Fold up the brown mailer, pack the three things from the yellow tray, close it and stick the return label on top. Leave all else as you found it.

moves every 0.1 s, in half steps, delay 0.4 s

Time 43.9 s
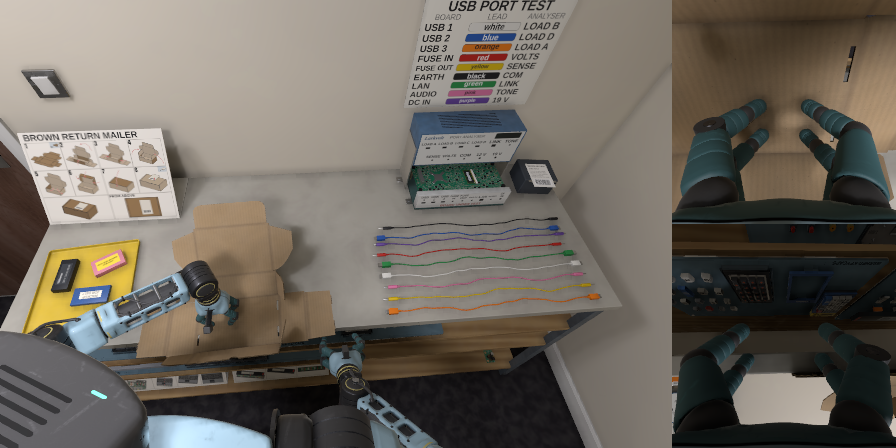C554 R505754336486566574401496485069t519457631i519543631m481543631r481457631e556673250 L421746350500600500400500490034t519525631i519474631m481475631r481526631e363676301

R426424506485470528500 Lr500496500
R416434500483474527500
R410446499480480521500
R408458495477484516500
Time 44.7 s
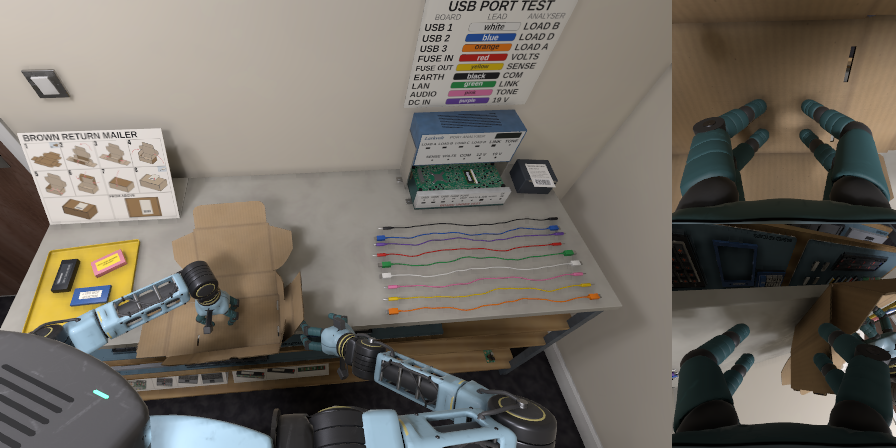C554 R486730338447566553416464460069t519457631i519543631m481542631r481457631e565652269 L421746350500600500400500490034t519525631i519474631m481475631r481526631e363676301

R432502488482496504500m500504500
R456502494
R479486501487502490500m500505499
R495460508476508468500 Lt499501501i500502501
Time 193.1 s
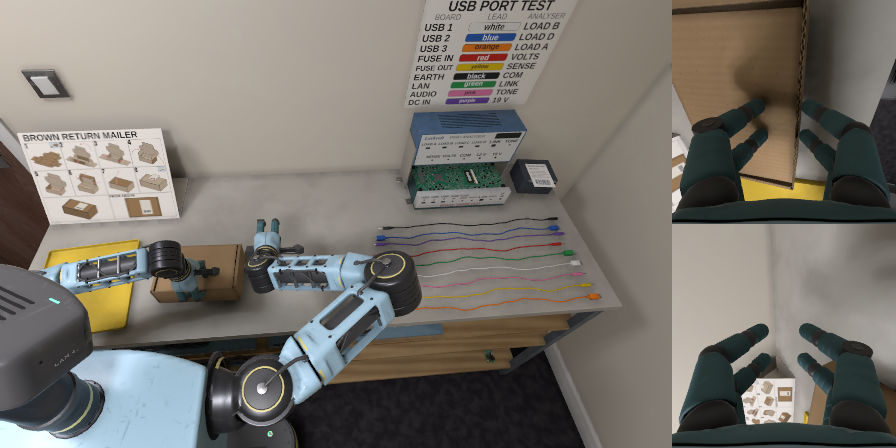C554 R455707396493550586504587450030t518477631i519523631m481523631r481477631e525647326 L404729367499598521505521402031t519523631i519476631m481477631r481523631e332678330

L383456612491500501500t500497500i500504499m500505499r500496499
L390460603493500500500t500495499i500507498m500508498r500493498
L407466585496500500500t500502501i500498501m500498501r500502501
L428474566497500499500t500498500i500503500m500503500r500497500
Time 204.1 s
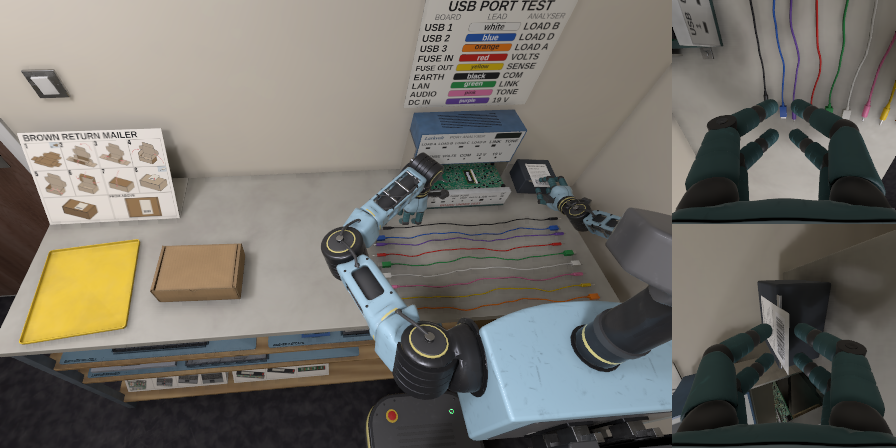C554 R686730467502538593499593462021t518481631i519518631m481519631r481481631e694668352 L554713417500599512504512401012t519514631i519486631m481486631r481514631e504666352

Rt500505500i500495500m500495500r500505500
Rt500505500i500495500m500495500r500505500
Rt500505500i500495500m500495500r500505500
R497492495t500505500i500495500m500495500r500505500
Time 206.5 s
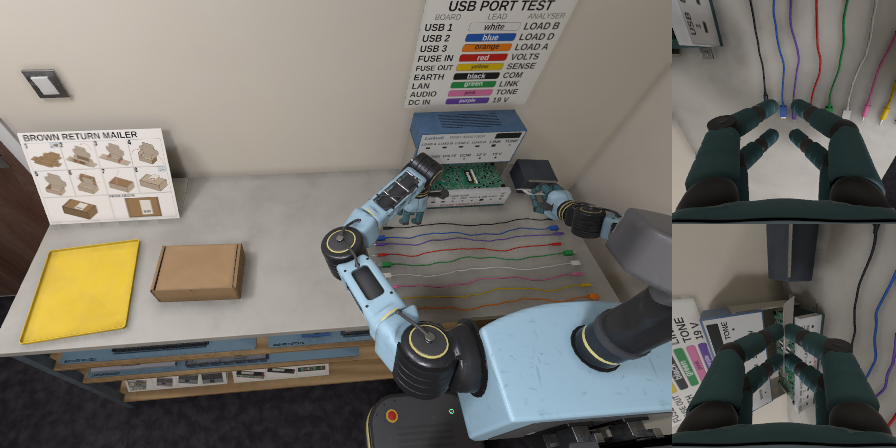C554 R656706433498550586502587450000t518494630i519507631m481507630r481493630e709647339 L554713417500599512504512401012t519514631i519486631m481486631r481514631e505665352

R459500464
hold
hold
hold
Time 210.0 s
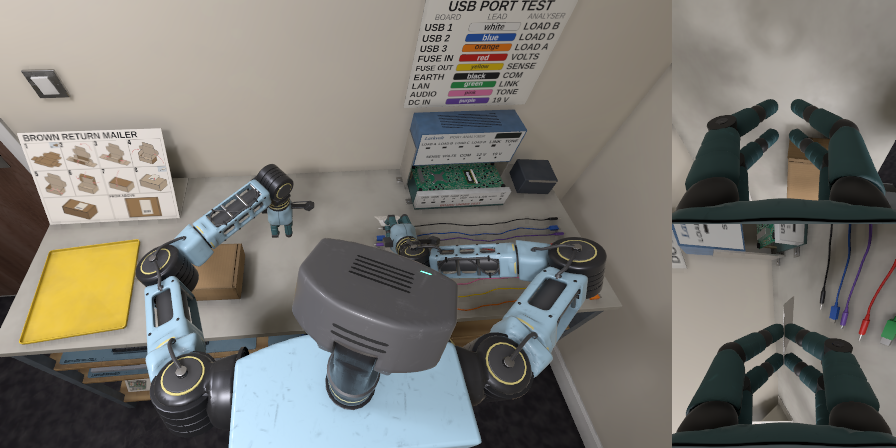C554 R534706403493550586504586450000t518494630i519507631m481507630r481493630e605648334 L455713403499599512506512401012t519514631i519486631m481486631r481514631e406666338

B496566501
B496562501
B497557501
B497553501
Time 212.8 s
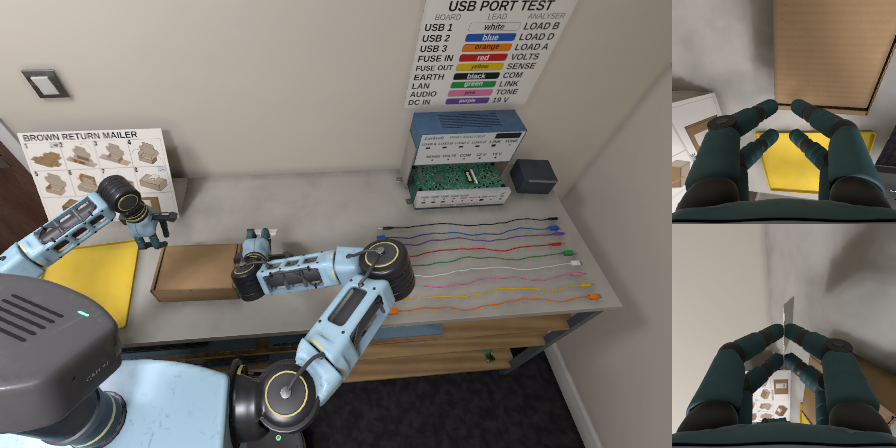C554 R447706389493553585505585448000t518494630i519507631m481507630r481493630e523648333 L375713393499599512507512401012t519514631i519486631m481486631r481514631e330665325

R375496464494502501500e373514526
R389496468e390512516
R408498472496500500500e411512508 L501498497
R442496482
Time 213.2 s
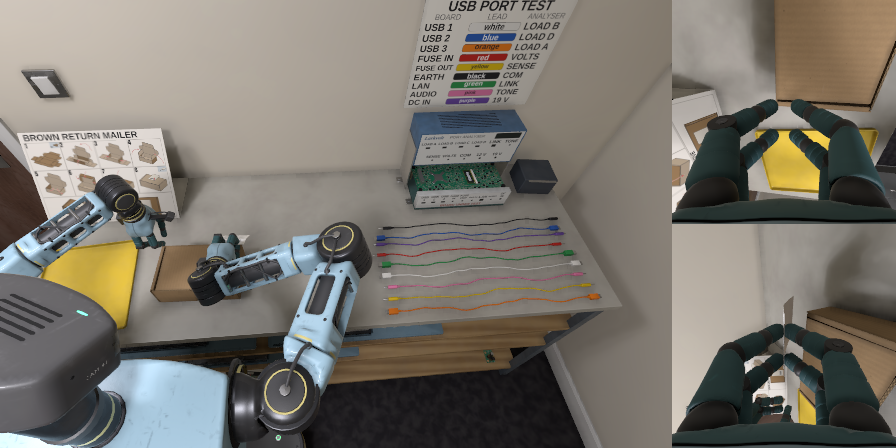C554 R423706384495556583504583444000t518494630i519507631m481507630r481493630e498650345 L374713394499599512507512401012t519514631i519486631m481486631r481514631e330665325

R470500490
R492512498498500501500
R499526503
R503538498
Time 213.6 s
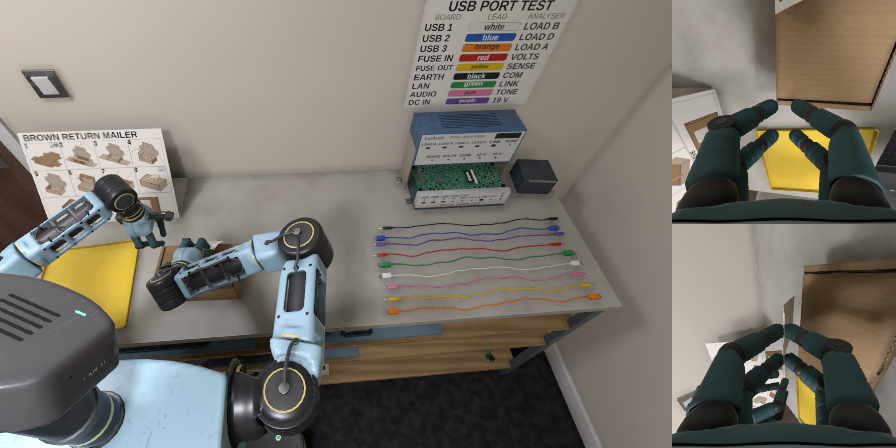C554 R408706380495558581504581442000t518494630i519507631m481507630r481493630e485651347 L374713394499599512507512401012t519514631i519486631m481486631r481514631e330665325

R502544487
R503546475497498499500
R504546469 L505498497
R503546467494500499500 L526502500
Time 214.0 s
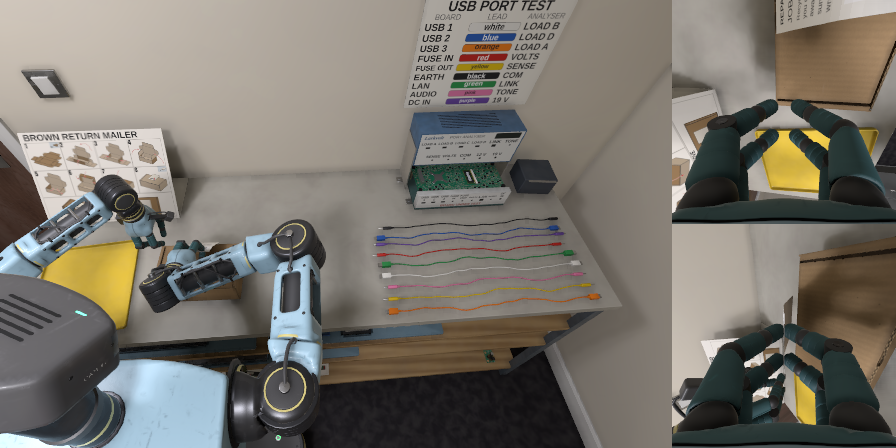C554 R406709380495559581503581441000t518494630i519507631m481507630r481493630e480654347 L374713394499599512507512401012t519514631i519486631m481486631r481514631e330665325

R504546469493500500500 L551508504
R503548475491500501500 L577514507
R504546479491500501500 L595518510
R503534486493500500500 L604520509
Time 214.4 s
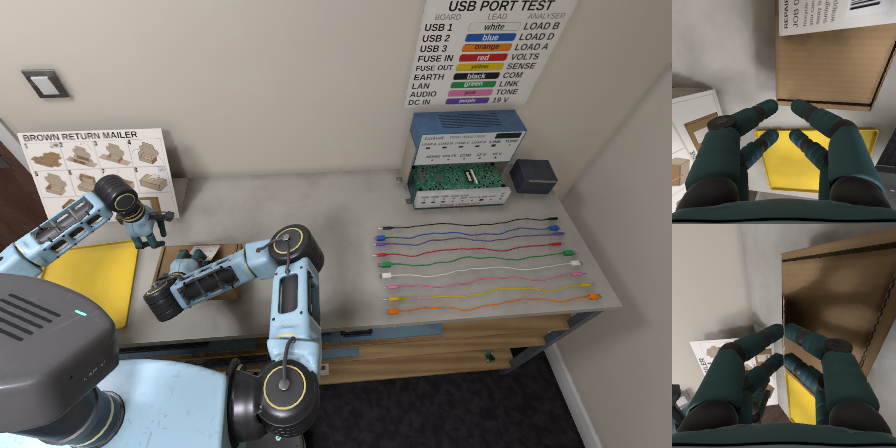C554 R406716376495560580504580441000t518494630i519507631m481507630r481493630e480657347 L374713394499599512507512401012t519514631i519486631m481486631r481514631e330665325

L607520510
L603522507
R502500496 L595526505
L572534498
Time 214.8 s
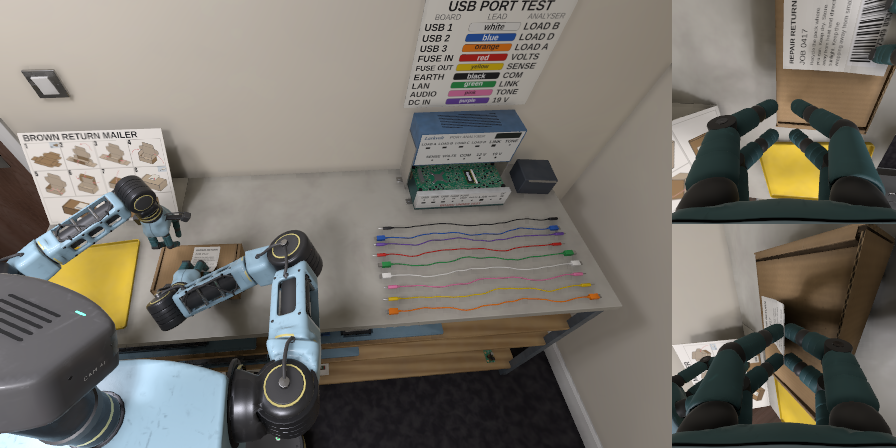C554 R406723373495563577504578437000t518494630i519507631m481507630r481493630e479661346 L386715395499599512507512401012t519514631i519486631m481486631r481514631e337666328

L544542492e534514502
L519542488e511514498
L504540488
L499532491
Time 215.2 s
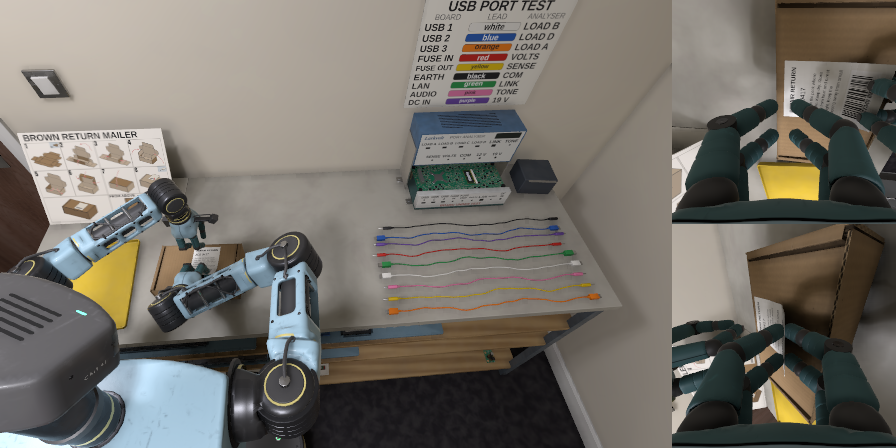C554 R407725372495564577504577436000t518494630i519507631m481507630r481493630e478662346 L403720397499599512507512401012t519514631i519486631m481486631r481514631e353668333

L500524496
L501514497
hold
hold
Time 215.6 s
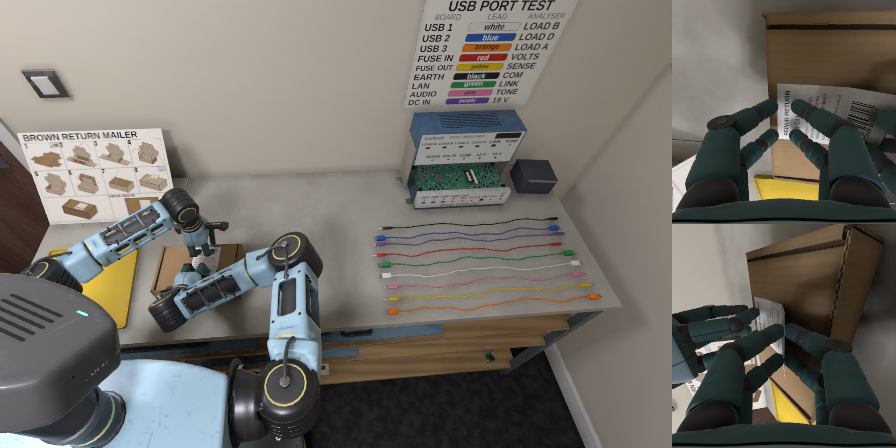C554 R407725372495564576504577436000t518494630i519507631m481507630r481493630e478662346 L405726395499599512507512401012t519514631i519486631m481486631r481514631e354670332

L500510500r500502501
hold
hold
Lt500502501r500503501
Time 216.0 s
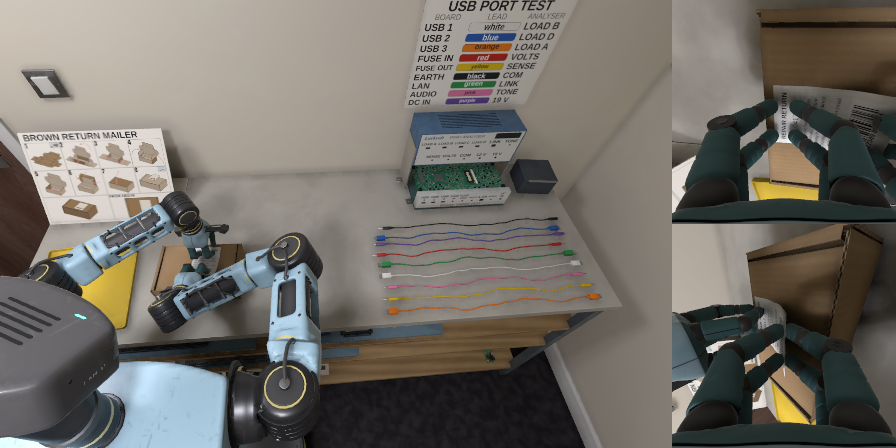C554 R407725372495564577504577436000t518494630i519507631m481507631r481493630e479662346 L405727395500599512506512401010t519513631i519486631m481486631r481513630e354671332

hold
Lr500503502
R503500501
Lt500503501r500504502
hold
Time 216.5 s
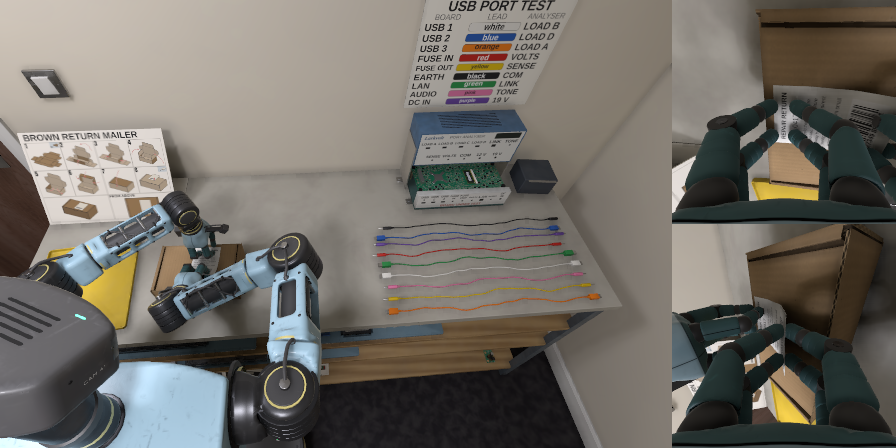C554 R407725372495564577504577436000t518494630i519507631m481507631r481493630e478662346 L405728395500599512506512401010t519513630i519486631m481486631r481513630e354671332

Lt500503502
hold
Lr500505502
R502498499t500501500i500497499m500498499r500501500 Lr500505502
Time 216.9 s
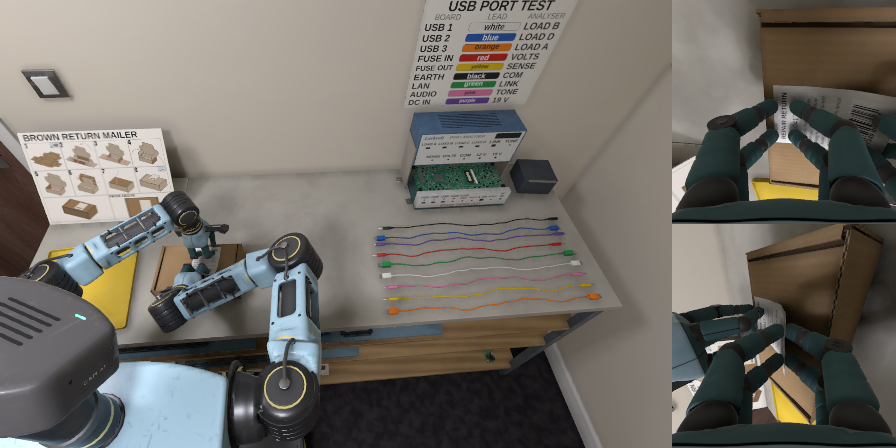C554 R407725372495564577504577436000t518494630i519507631m481507631r481493630e479662346 L405727395500599512507512401010t519513631i519486631m481486631r481513630e354671332

R502496499t501500500i500499500m500501500r500499500 Lt500503501
R502494499t500498500i500502500m500502500r500498500 Lt500504501
Rt500496500i500505500m500504500r500496500 Lr500505502
R501496502t500492500i500508500m500507500r500493500
Ri500509500m500507500
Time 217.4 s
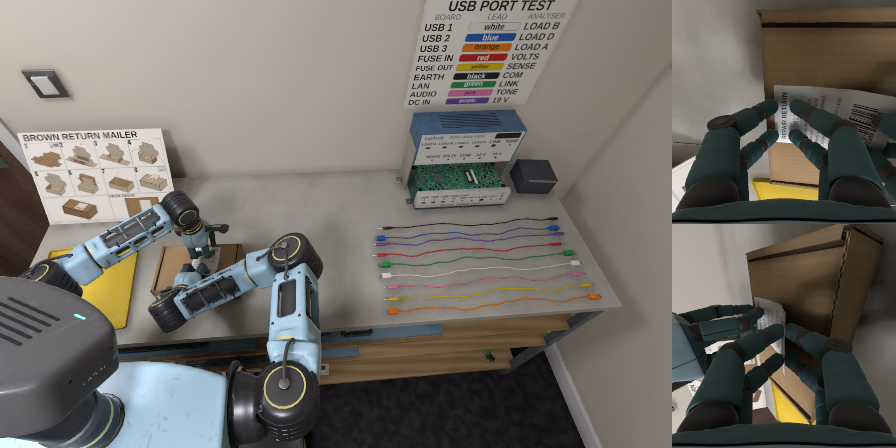C554 R407725372495564577504577436000t518493631i519507631m481507631r481492631e479662346 L405727395500599512506512401011t519513631i519486631m481486631r481513631e354671332

Rt500495500i500508499 Lr500506502
Ri500506499r500497500
R502500496
R502500485i500503500 Lt500503502
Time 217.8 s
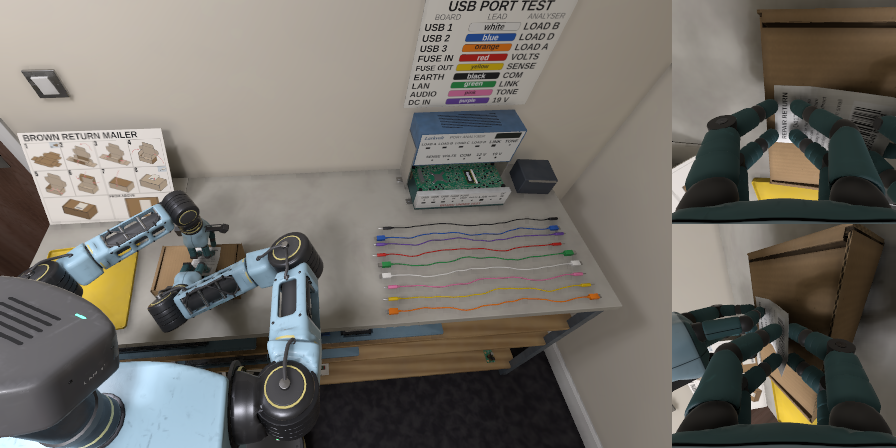C554 R407724372495564577504577436005t519489631i519511631m481511631r481489631e479662346 L405727395500599512507512401011t519514631i519486631m481486631r481513631e354670332

R503498475
R503498463i500501500
R504496457 Lr500505502
R509500450500500500500i500500501 L497512499501500502500r500503502
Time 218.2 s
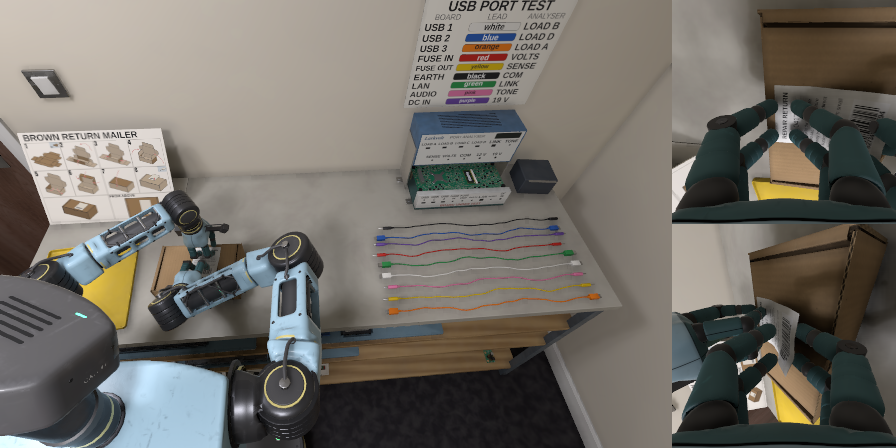C554 R407724372495564577504577436017t519484631i519518630m481516631r481484631e479662346 L405727395499599512507512401011t519514631i519486631m481486631r481514631e354670332

R516502446503500501500i500499500 Lr500501501
R533514440510500501500i500498500 Lt500501500r500501501
R552524433514500501500 Lr500501501
R564542444519502500500i500498500 Lr500500501
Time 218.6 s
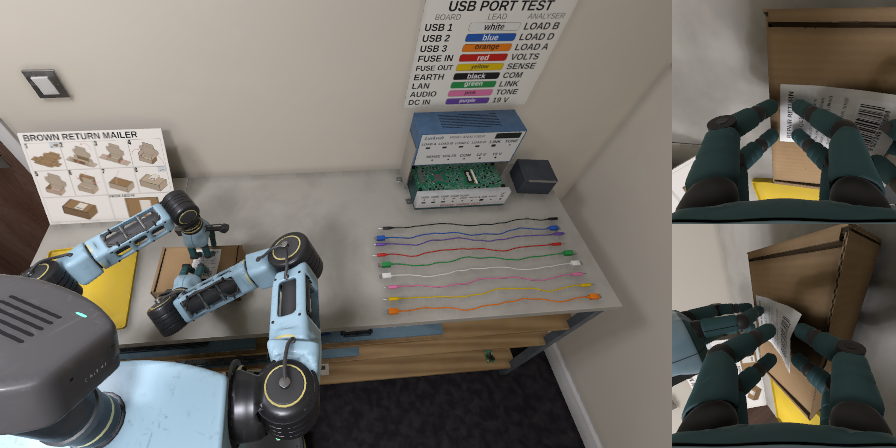C554 R407724369495564577504577436017t519484631i519518631m481516631r481484631e479662346 L406727395500599512506512401013t519515632i519486631m481486631r481517632e354670332

R566556466519502500500 L497512502503500501500
R560568491517502501500 L497512511510500501500r500500501
R554570507514500501500e514526492 L496510521517500501500
R538556519512500500500e509516495 L494510529522500501500
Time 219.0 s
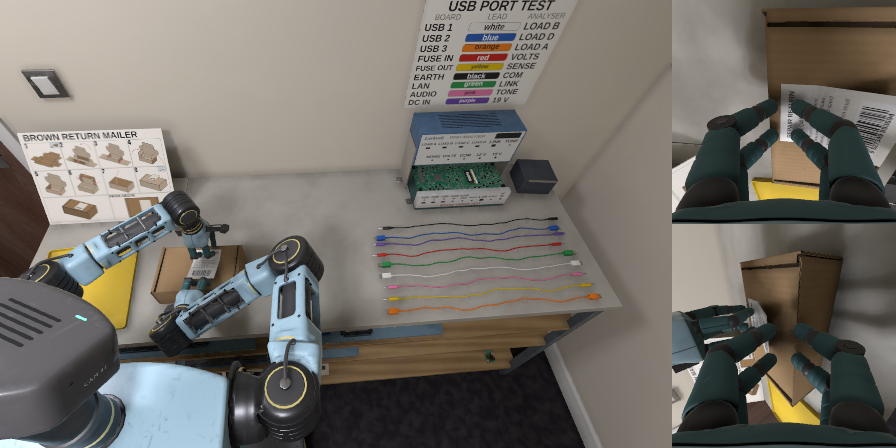C554 R413726358494560580504580440016t519484631i519517631m481516631r481484631e479666345 L406727395499599512506512401012t519514631i519486631m481486631r481515631e354670332

R522536529 L494510532524500501500r500499500
R508516525 L497510514r500499500
L499512491510500501500t500499500r500499500
L500512469500500500500
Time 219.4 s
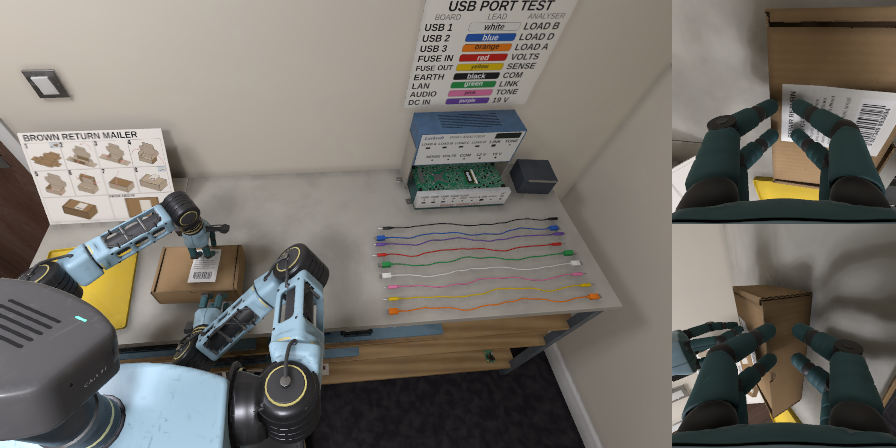C554 R422736356494552585503586448015t519484631i519516631m481516631r481484631e482670344 L405727396499599516506516402013t519516631i519486631m481486631r481516632e354670332

Rt500499501r500499501 L501512460
L501510452494500501500t500504502r500504502
Rt500498501 L503508451493500500500t500506502r500506502
L503508451t500507503r500507503
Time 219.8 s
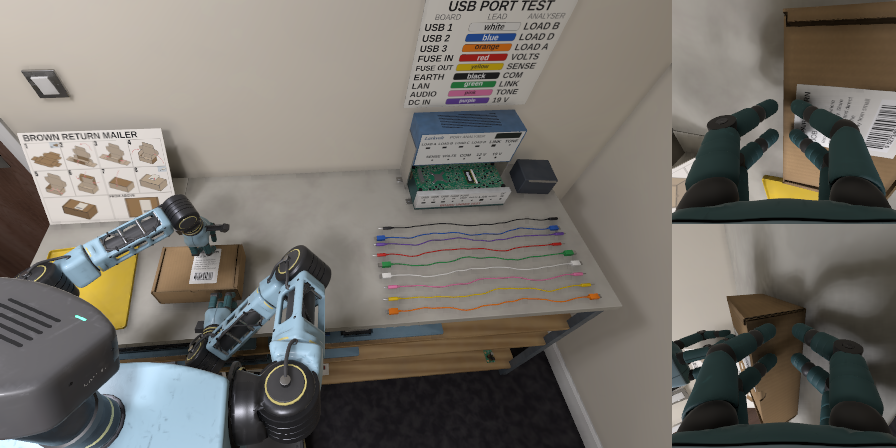C554 R424739359495550587503587450014t519485630i519516631m481516631r481485630e482670344 L405727398499597524506525403009t519512630i519486631m481486631r481512630e351671331

Rt500497501r500498501 L503508451493500500500t500508503r500508503
L503510451493500500500t500508503r500509503
L503510451491500501500t500509503r500509503
Rt500497501r500497502 L503512451491500501500r500510503e484504493
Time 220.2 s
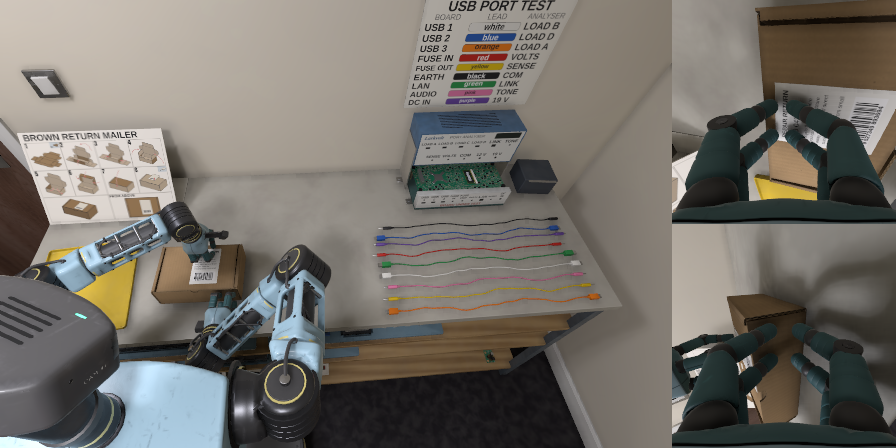C554 R424739359495550587503587450014t519485631i519516631m481516631r481485630e482670344 L405728392499597523506523403007t519510630i519486631m481486631r481509630e348673330

Rt500496501 L501512452491500501500t500510503r500510503
R499500503 L503512451491502501500r500510503
L500512451491500501500t500510503r500511503
Rr500496501 L502512450491500501500
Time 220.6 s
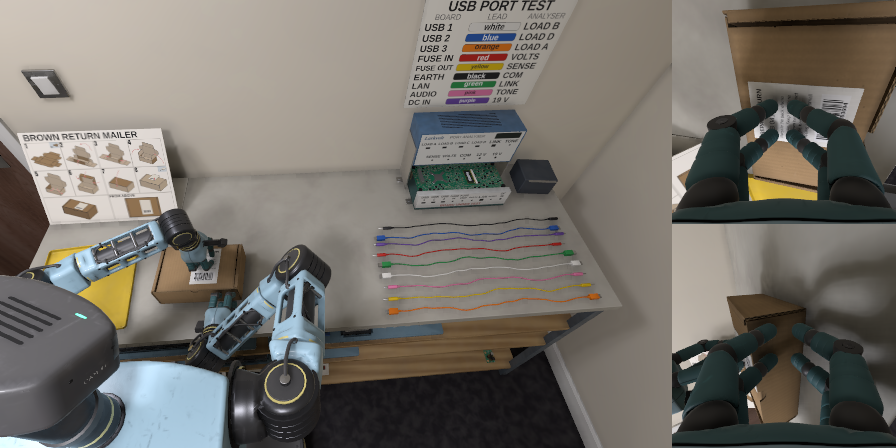C554 R424739359495550586503587450014t519485631i519516631m481516631r481485631e482670344 L406728384499598519507519402009t519511630i519486631m481486631r481511630e345674329

L501512452493500500500t500510502
L501512464r500510503
R499498503 Lt500509502
R503490498496500500500r500496501 L500502488
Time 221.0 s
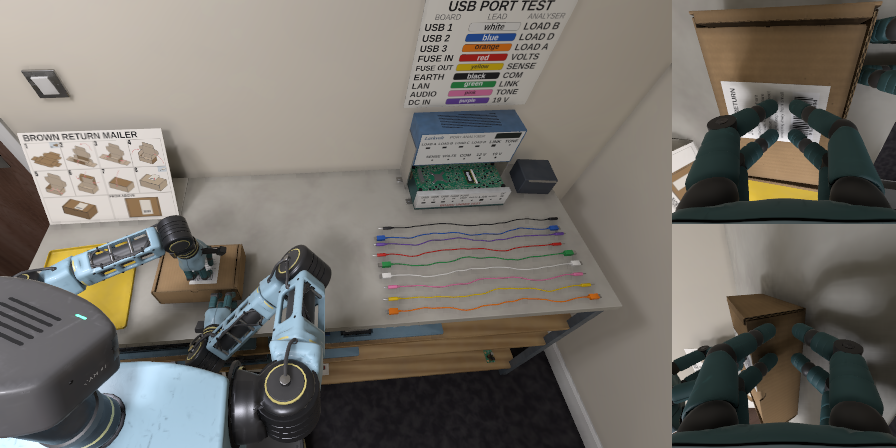C554 R424739359494550586503587450015t519484631i519516631m481516631r481485631e482670344 L406728377499599515506515401010t519513631i519486631m481486631r481513631e342675328

R512478493488500500500 L500490496
R518468487483500499500 L501478497498500501500t500506502
R520464483483500499500t499498501 L500470500t500502501r500506501
R514472484487500498500t499500500r500499500 L501472497t500495499r500497499
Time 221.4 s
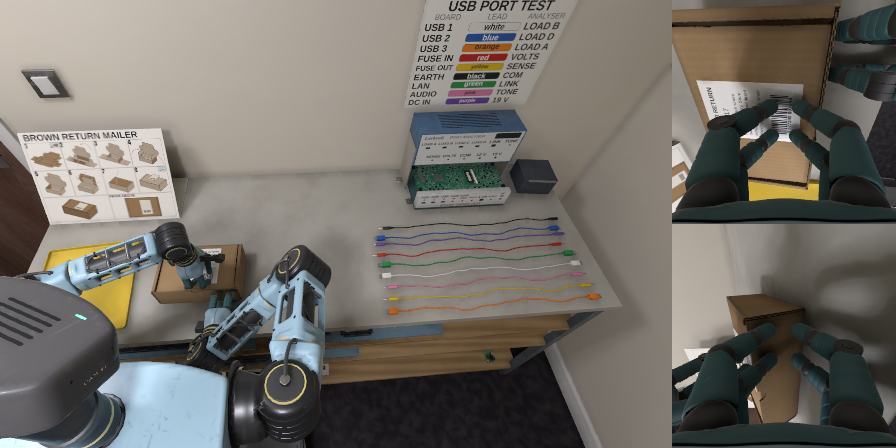C554 R424739359495550586503587450015t519484631i519516631m481516631r481485631e482670344 L407728372500599513506513401013t519516631i519486631m481486631r481514631e341675327

Rt500502499r500502499 L501482497t500493498r500493498
Lr500493498
Lt500496499
hold
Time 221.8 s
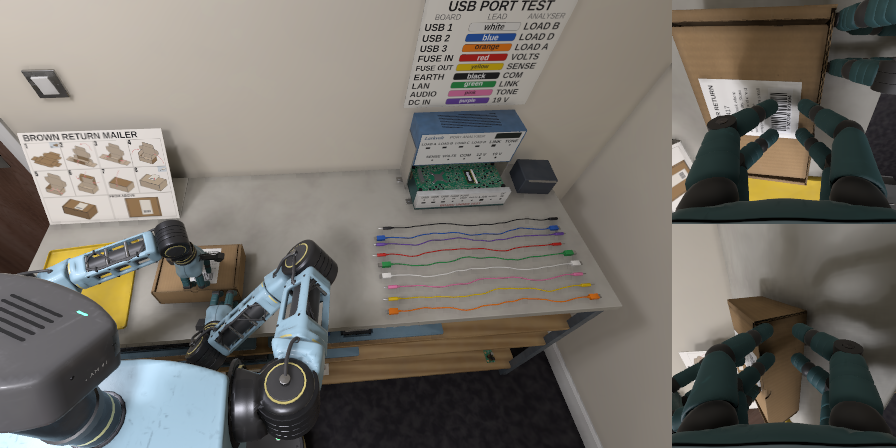C554 R427735357494557582504582443018t518481632i519516631m481516631r481481632e488666345 L407725372499599512506512401019t519521633i519486631m481486631r481522633e341674327

Rt500501500r500501500 Lt500499500
R506488501496500500500t500489500i500512500m500512500r500489500 L496488500t500511500i500489500m500488500r500510500
R515466509487500498500t500483500i500517500m500517500r500484500 L486466508t500519500i500481500m500481500r500518500
R529438524477502497500t500485500 L457448515503500501500m500482500
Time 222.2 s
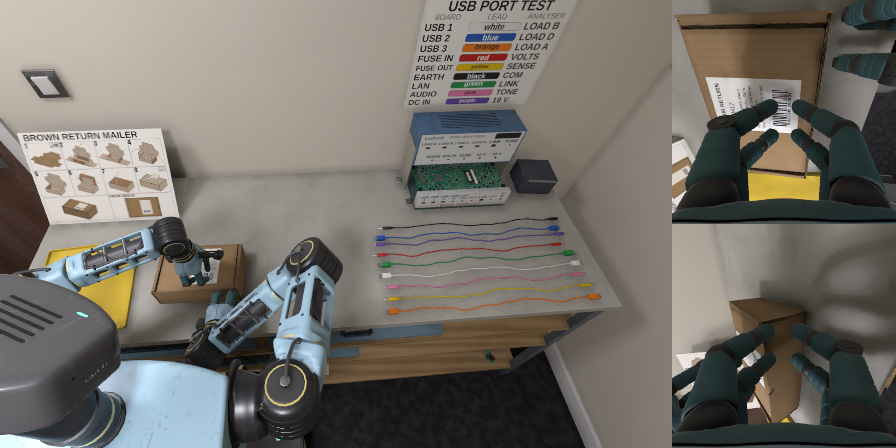C554 R427734356495559581504581441016t518483631i519516631m481516631r481483631e488665345 L407724372499599512506512401012t519514631i519486631m481486631r481515631e341674327

R543410539467502497500 L411446512507500500500
R562402558461500498500 L365454506510500501500e394472453
R581412582461500498500m500502500 L335460498513500502500
R596432598464500499500 L324462496515500502500i500499500
